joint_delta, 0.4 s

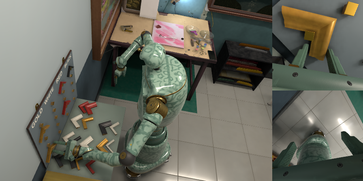R joints 29 83 -59 126 79 -74 103, 300 -377 -8, 0 1 -100, -56 -83 -1, 110. L joints 53 53 -77 77 -68 -42 26, 666 359 95, 99 -14 1, -11 -71 70, 45. Torso joints 278. Base. Camera 321 1000 1389, -9 -67 -74, -99 0 12

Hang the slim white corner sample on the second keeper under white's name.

R499497499497498500499500 L490559483592583503426500 T502 B500500500
